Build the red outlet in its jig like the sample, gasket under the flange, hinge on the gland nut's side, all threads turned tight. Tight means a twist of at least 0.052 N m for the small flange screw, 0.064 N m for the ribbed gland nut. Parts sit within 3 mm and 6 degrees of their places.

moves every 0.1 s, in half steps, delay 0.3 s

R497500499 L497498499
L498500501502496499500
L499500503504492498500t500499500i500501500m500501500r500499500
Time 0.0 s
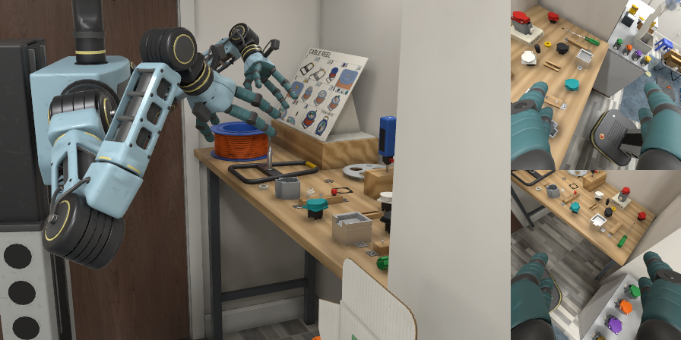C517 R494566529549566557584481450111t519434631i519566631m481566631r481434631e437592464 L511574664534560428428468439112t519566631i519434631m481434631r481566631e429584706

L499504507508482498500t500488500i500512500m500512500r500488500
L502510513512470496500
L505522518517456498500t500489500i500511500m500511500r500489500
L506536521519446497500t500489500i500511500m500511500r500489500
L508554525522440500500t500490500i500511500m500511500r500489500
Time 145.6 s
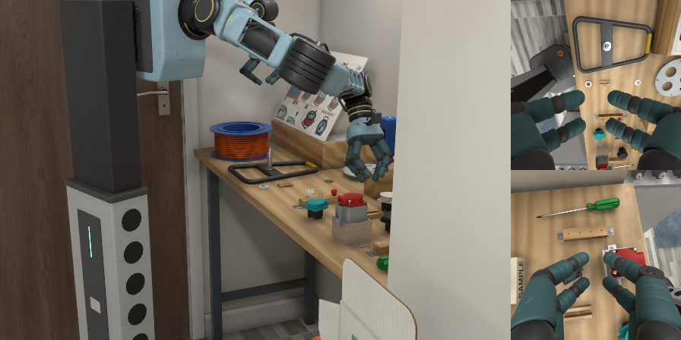C517 R568613608512584447403498475015t519485631i519516631m481516631r481484631e526546572 L506578721500600500595500531022t519519609i519481609m481481609r481519609e437518755

R505538536468518494500e545516598
R504542529468518494500e543506599
R505546522468518494500e535510601
R504548516469518496500e522518601
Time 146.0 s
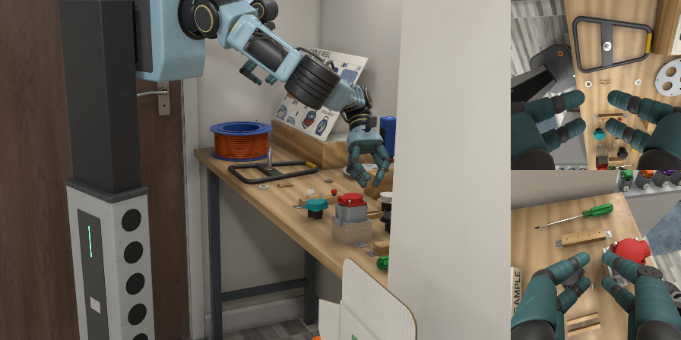C517 R569617612509574434401498485013t519485631i519515631m481515631r481485631e530555585 L506578721500600500595500531022t519519609i519481609m481481609r481519609e437518755

R502546513471516497500e511522597
R500536509477512498500e504520583
R499526507483508497500e500514563
hold
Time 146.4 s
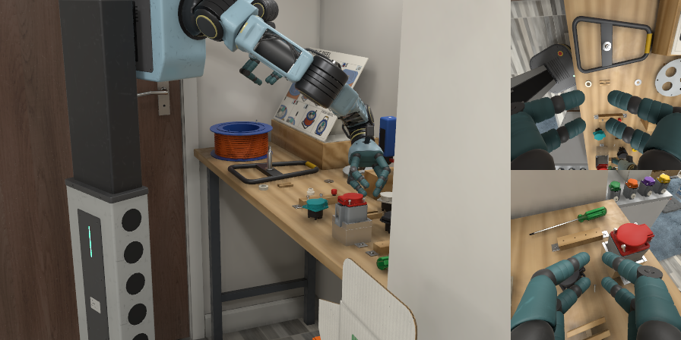C517 R569625616502559420400499496014t519485631i519515631m481515631r481485631e536557600 L506578721500600500595500531022t519519609i519481609m481481609r481519609e437518755

hold
hold
hold
hold
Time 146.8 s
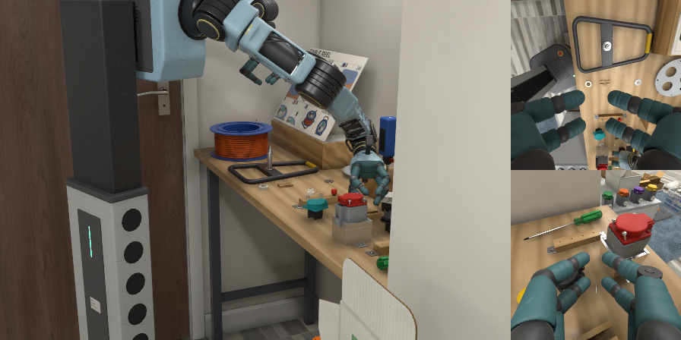C517 R570629617498550413400500502014t519485631i519515631m481515631r481485631e536560611 L506578721500600500595500531022t519519609i519481609m481481609r481519609e437518755

R497502499t500505500i500494500m500494500r500506500
R496508497
R496516496500498500500t500506500i500494500m500494500r500506500e499500512
R496522493t500506500i500494500m500494500r500506500e500500513
R496528493502496499500t500506500i500494500m500494500r500506500
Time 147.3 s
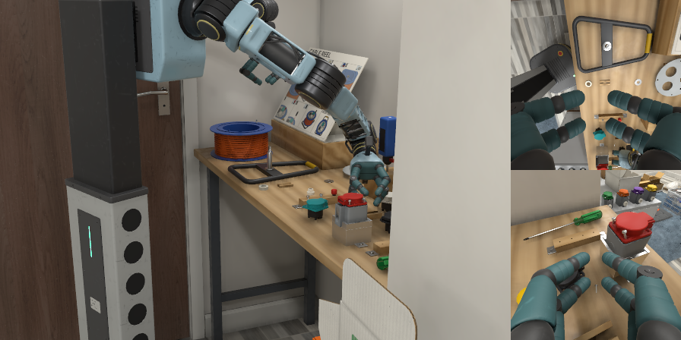C517 R570630617498550413400500502012t519486631i519515631m481514632r481486632e536560611 L506578721500600500595500531022t519519609i519481609m481481609r481519609e437518755

R496532493t500503499i500495498m500495498r500505498
R495530491t500506497i500490496m500490496r500510496
R496530493500498500500t500504498i500493497m500493497r500507497
R496528493500498500500
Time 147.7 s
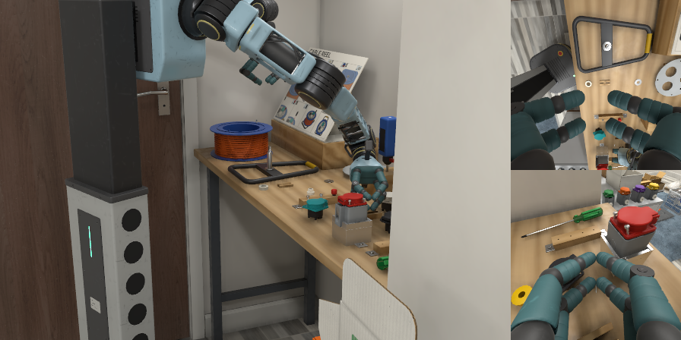C517 R570633617499550413400500501000t519493632i519508632m481507632r481493632e536560613 L506578721500600500595500531022t519519609i519481609m481481609r481519609e437518755

R496526493t500504499
R497522495
R497516495
R498510496
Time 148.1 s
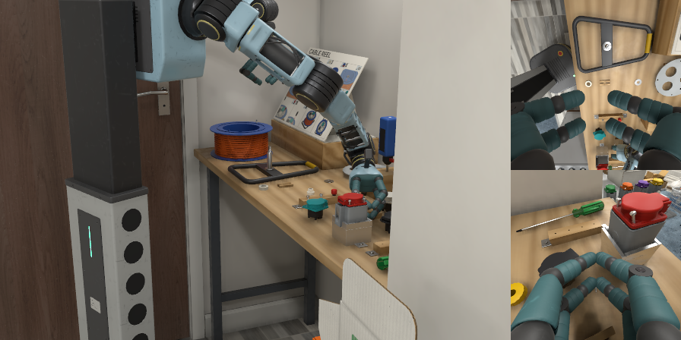C517 R570638615500550413400500500000t519494631i519506631m481506631r481494631e535562615 L506578721500600500595500531022t519519609i519481609m481481609r481519609e437518755

Rt500503498
R497502499m500494497r500506497
Ri500494497
hold
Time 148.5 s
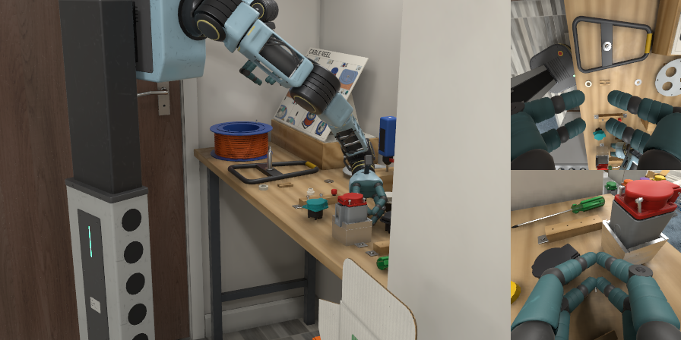C517 R570641615500550413400500500000t519494631i519507631m481506631r481494631e534563616 L506578721500600500595500531022t519519609i519481609m481481609r481519609e437518755

Ri500495498m500495498r500505498
Rt500503499i500495498
hold
Ri500495498
R497500499
R497502499i500496498
Rt500502499
R498502501m500496498r500504498
R497502499
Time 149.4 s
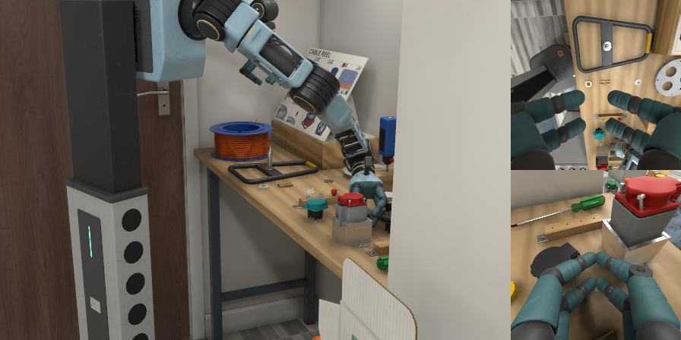C517 R570642614500550413400500500000t519494631i519506631m481506631r481494631e534564616 L506578721500600500595500531022t519519609i519481609m481481609r481519609e437518755

R497502499
hold
R497500499
R496500502
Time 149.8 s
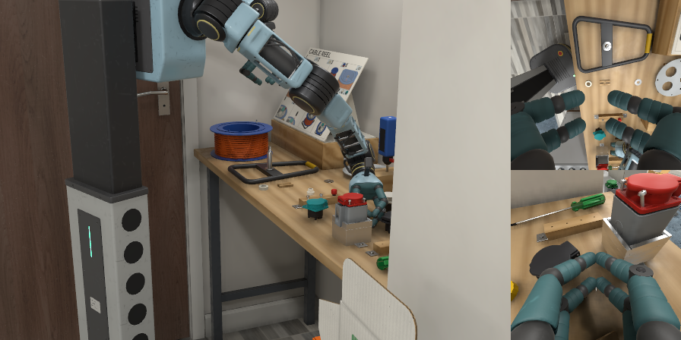C517 R570643615500550413400500500000t519494631i519506631m481506631r481494631e533564617 L506578721500600500595500531022t519519609i519481609m481481609r481519609e437518755

Rm500499499r500501499
hold
Rm500500499r500500499
R497498499m500501499r500499499
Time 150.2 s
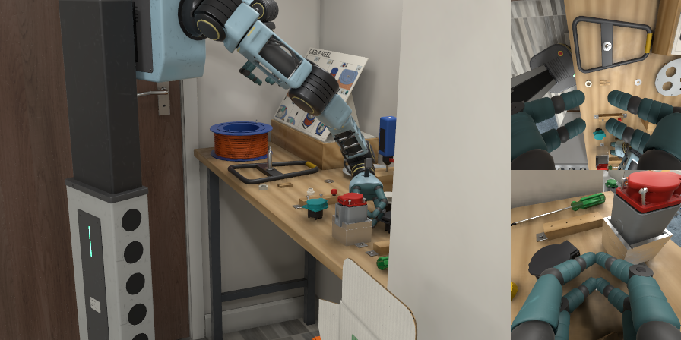C517 R570643614500550413400500500000t519493631i519506631m481505630r481495630e533564618 L506578721500600500595500531022t519519609i519481609m481481609r481519609e437518755

Rm500502499r500498499
hold
R497498499m500502500r500498500
hold
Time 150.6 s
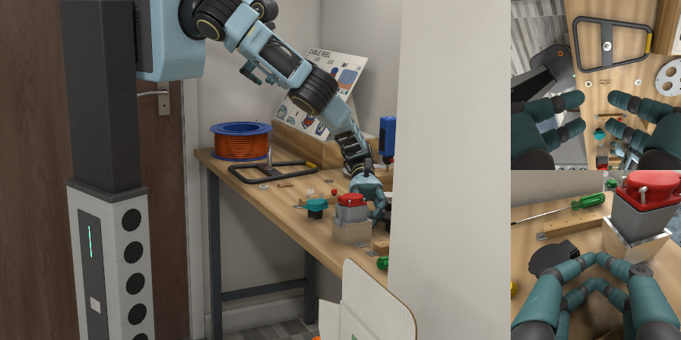C517 R570643615500550413400500500000t519493631i519506631m481505629r481495630e533564618 L506578721500600500595500531022t519519609i519481609m481481609r481519609e437518755

R495498503i500497498m500501500
R493498504
R487498509502500499500
R483498511504500500500m500498499r500502499
R479498513509500500500m500497500r500503500
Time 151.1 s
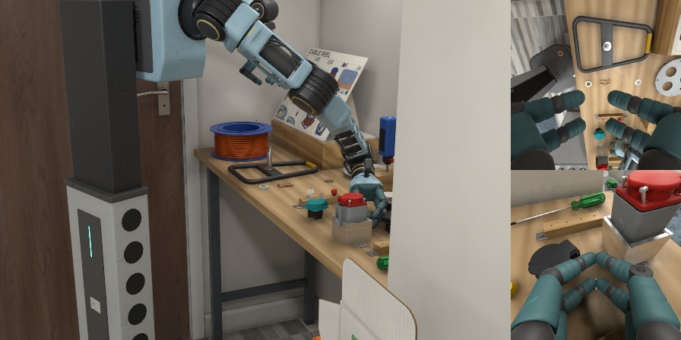C517 R570643615500550413400500500000t519494631i519506631m481507629r481493629e533564618 L506578721500600500595500531022t519519609i519481609m481481609r481519609e437518755

R477498512513502500500m500496500r500504500
R476498510520502499500m500496500
R474498506524504499500
R473498505527504500500
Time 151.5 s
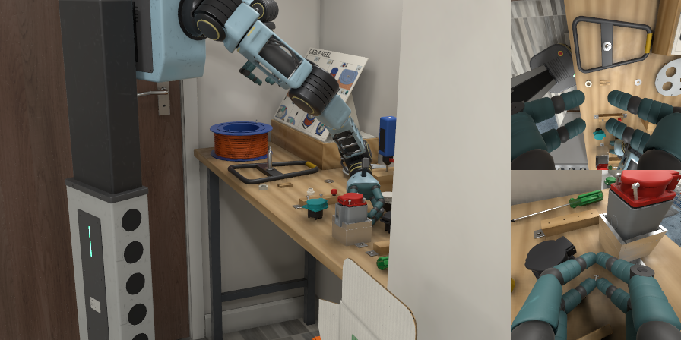C517 R568643616501552414400500499000t519494631i519507631m481507629r481493629e533564617 L506578721500600500595500531022t519519609i519481609m481481609r481519609e437518755

R472498503527506500500
R471500501525506501500
R473500500524504499500
R477500498520504499500
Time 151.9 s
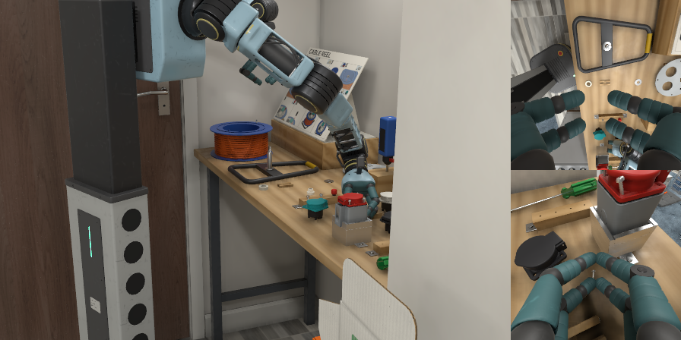C517 R565643618500561421400501501000t519494631i519507631m481506630r481493630e535562609 L506578721500600500595500531022t519519609i519481609m481481609r481519609e437518755

R481500498515502499500
hold
Rm500497499
R496500500
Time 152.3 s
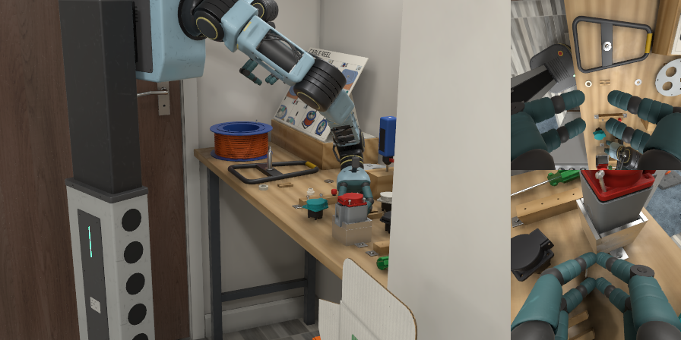C517 R561644618498570428400501503000t519494631i519507631m481506630r481493631e535559601 L506578721500600500595500531022t519519609i519481609m481481609r481519609e437518755

hold
Rr500504498
hold
Rt500501499
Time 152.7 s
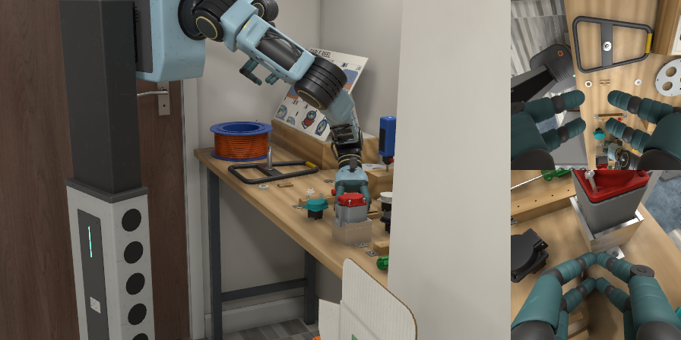C517 R560644618498573432400501504000t519494631i519507631m481506630r481493631e535558599 L506578721500600500595500531022t519519609i519481609m481481609r481519609e437518755

R497496499t500499499i500499499m500500499r500501499
R497492499t500494500i500505500m500506500r500495500
R500484500496500502500t500491501i500509501m500510501r500491501
R504478498492502502500t500493501i500508501m500508501r500492501
R509478495483502502500r500495501
R512480494476502501500i500501500m500501500r500499500
R518484491469502500500t500501500
R521484492465502502500r500501500
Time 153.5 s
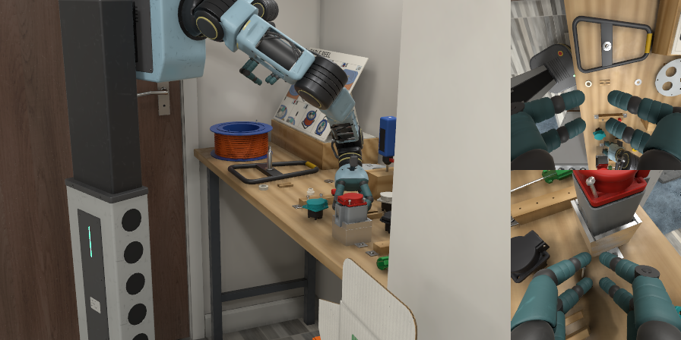C517 R560642618497573431400500504011t519486631i519513631m481513631r481486631e535557599 L506578721500600500595500531022t519519609i519481609m481481609r481519609e437518755

R519486493467502501500i500499500m500499500
R515488495470502502500
R509490495478502500500
Rt500501500i500499500m500499500r500501500
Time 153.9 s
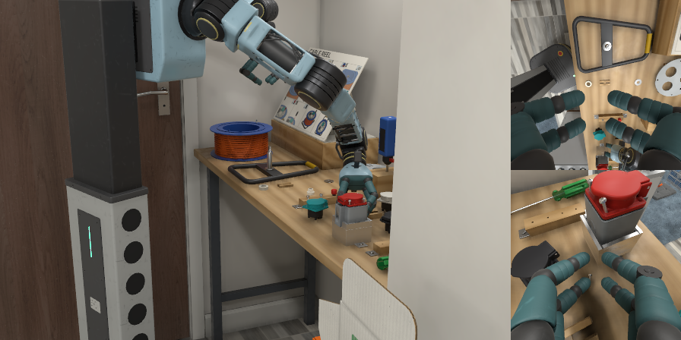C517 R562639616496562422400500505012t519486631i519515631m481515631r481485631e536559605 L506578721500600500595500531022t519519609i519481609m481481609r481519609e437518755

hold
hold
hold
R497498499
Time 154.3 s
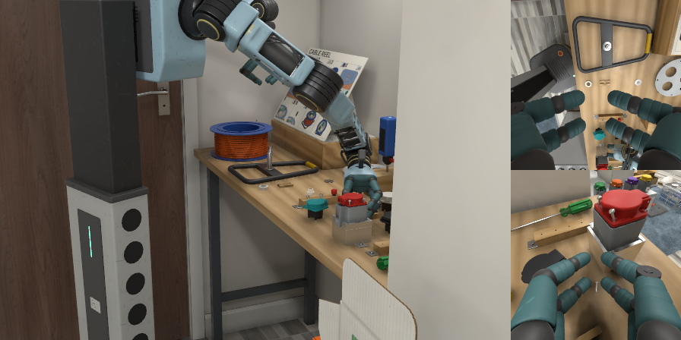C517 R565638616494552414400500507011t519486631i519514631m481514631r481486631e535562612 L506578721500600500595500531022t519519609i519481609m481481609r481519609e437518755

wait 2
R497500499500504500500t500502499i500497499m500497499r500503499
R497502499500508500500t500506498i500492497m500493497r500508497
R496506497500516500500t500502499i500498499m500498499r500502499
R496508497500522500500t500504499i500494498m500495498r500505498
R496510497500526500500t500498501i500502502m500502502r500498502
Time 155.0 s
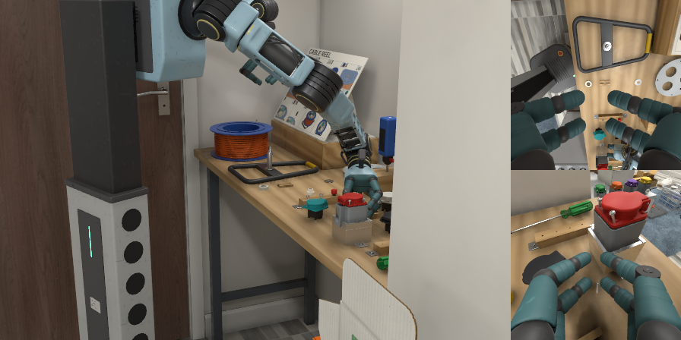C517 R565638615494550414400500507009t519487631i519513631m481513631r481487631e535562613 L506578721500600500595500531022t519519609i519481609m481481609r481519609e437518755

R495510498500528500500t500501500i500498500m500499500r500501500
R496512497500524500500t500503499i500495499m500496499r500505499
R496512497499518498500t500499501i500502501m500501501r500498501
R497514499499512498500
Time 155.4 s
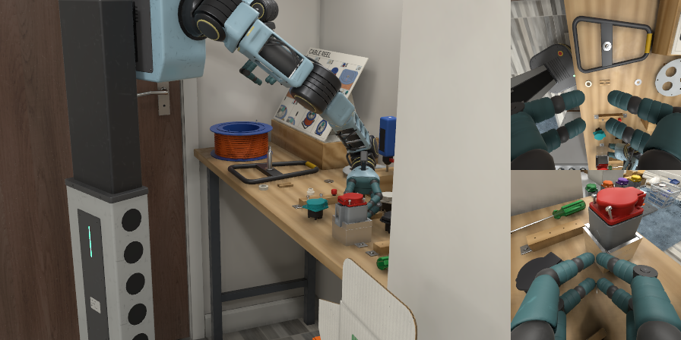C517 R565639615485550415401500517000t519491630i519508629m481509629r481492629e534563616 L506578721500600500595500531022t519519609i519481609m481481609r481519609e437518755

R496512500
R496510500i500505502
R495508498502500499500i500505502
R496506497i500506502
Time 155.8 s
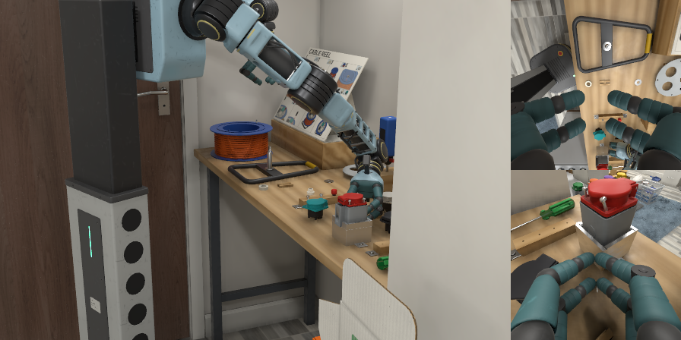C517 R564641615476550417404500528000t519490631i519507630m481509630r481491630e533565622 L506578721500600500595500531022t519519609i519481609m481481609r481519609e437518755

R496504497i500507502
Ri500508502
hold
Ri500508503
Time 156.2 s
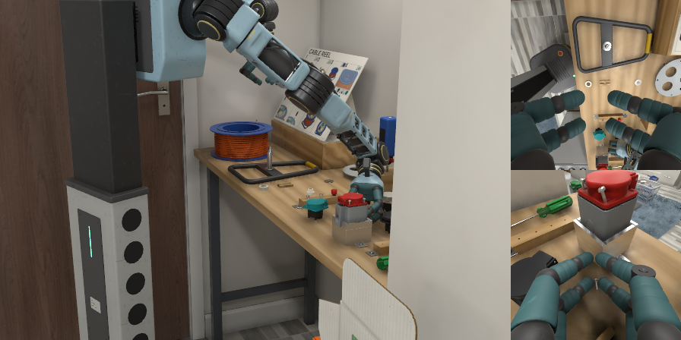C517 R564643615475550417404500529001t519490631i519507630m481510631r481489631e531566625 L506578721500600500595500531022t519519609i519481609m481481609r481519609e437518755

Ri500509503
Rm500501500
Ri500510503
hold
Ri500511504
Rt500505500i500502503m500496500r500504500
Ri500499502
Rt500506500i500498501m500496500r500505500
Ri500497500m500495500r500505500
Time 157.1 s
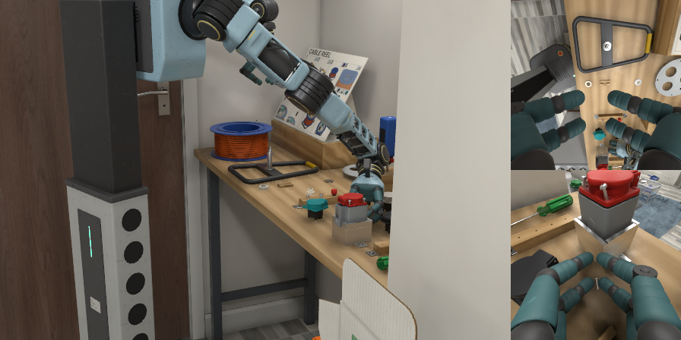C517 R565643615475550417404500529002t519490631i519508630m481511631r481490631e531566626 L506578721500600500595500531022t519519609i519481609m481481609r481519609e437518755

Rt500504498i500496498m500496498r500504498
Rt500505498i500494498m500495498r500506498
R495500498t500506498m500496498
Rr500505498
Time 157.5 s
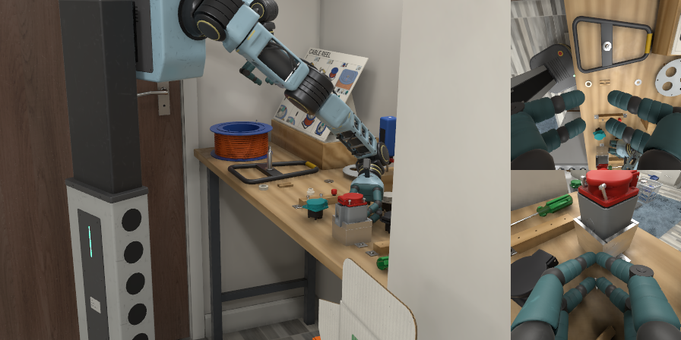C517 R565643615475550417404500529000t519494632i519507631m481507631r481492631e531566626 L506578721500600500595500531022t519519609i519481609m481481609r481519609e437518755

Rt500505498m500498499r500504498
Ri500495498m500499499r500503498
Rt500504497r500502498
Ri500496498m500500499r500501499
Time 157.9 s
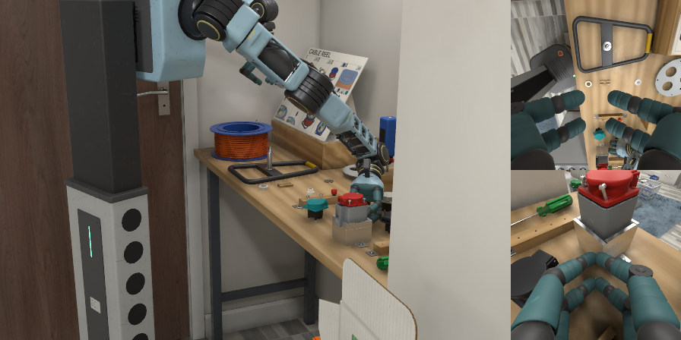C517 R565643615475550417404500529000t519494632i519506631m481505630r481494631e531566626 L506578721500600500595500531022t519519609i519481609m481481609r481519609e437518755

Rt500504498r500500499
Rt500504498m500500499
Rm500501499r500499499
R498498501t500504498i500497498
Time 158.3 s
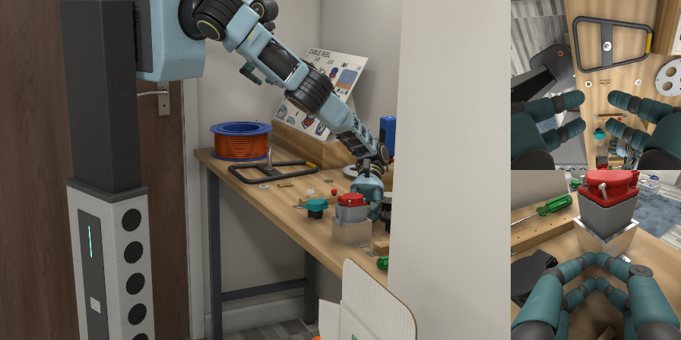C517 R564643615475550417404500529000t519494632i519506631m481505630r481495630e531566626 L506578721500600500595500531022t519519609i519481609m481481609r481519609e437518755

R499498503t500503498m500501500
R500496504r500499500
hold
R498494505
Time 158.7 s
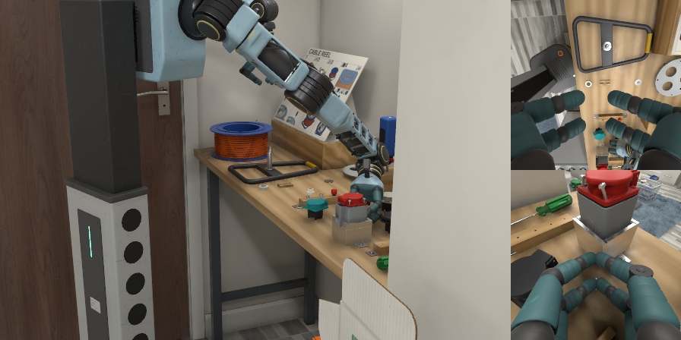C517 R564644615475550417404500529000t519494631i519506631m481506629r481494629e531566626 L506578721500600500595500531022t519519609i519481609m481481609r481519609e437518755

R497492504i500497499
R497492504
R496492502
R496492502
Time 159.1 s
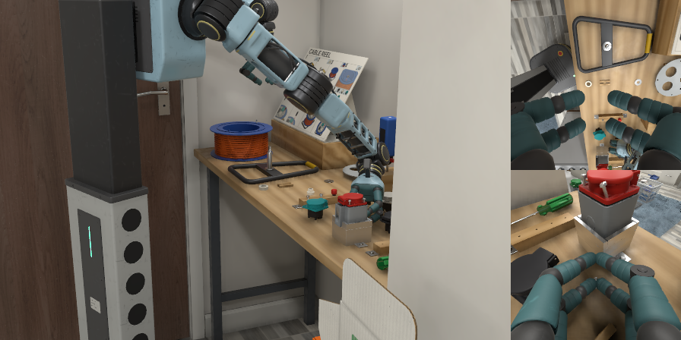C517 R565643616475550417404500529000t519494631i519506630m481507629r481493629e531566628 L506578721500600500595500531022t519519609i519481609m481481609r481519609e437518755

Rt500502499r500501500
hold
Rm500499500
Rr500502500
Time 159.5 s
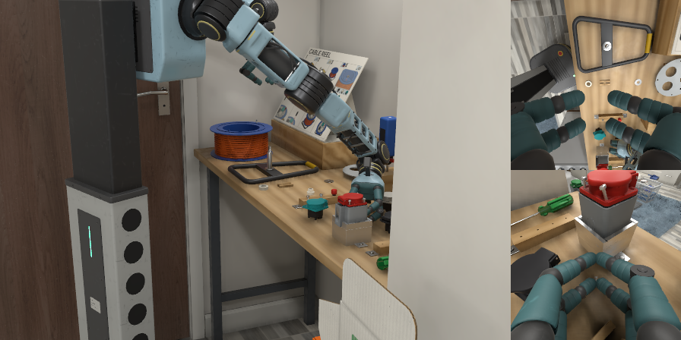C517 R565643616475550417404500529000t519494631i519507630m481507629r481493629e531565627 L506578721500600500595500531022t519519609i519481609m481481609r481519609e437518755

hold
Rm500498499
hold
Rr500502499
hold
hold
Rm500497499
hold
R495496498
Rr500503499
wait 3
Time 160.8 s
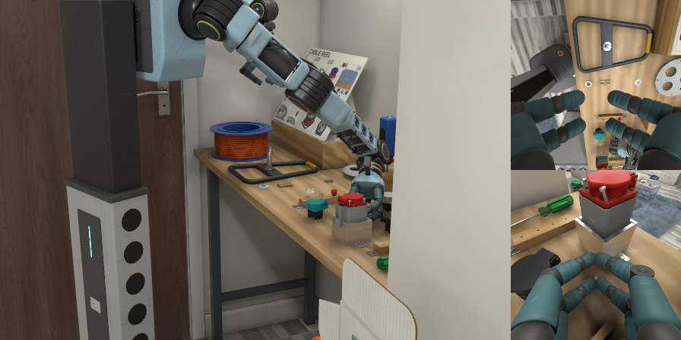C517 R565642616475550417404500529000t519494631i519507630m481507629r481493630e531565627 L506578721500600500595500531022t519519609i519481609m481481609r481519609e437518755

R496498497
R496498496500498500500
R495500494500496500500
R495500494
R494502496
